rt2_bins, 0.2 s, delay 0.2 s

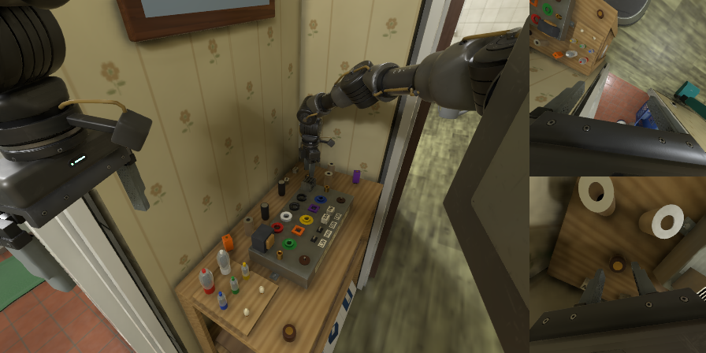R 412 -715 47, 0 0 -100, -47 88 0, 47. L 558 62 453, 0 0 -100, 0 100 0, 110. Base. Camera 308 203 671, 26 -77 -58, -96 -28 -6

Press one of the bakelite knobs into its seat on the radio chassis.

0 128 128 116 128 128 128 146 128 128 128 128 128 128 0 128 128 128
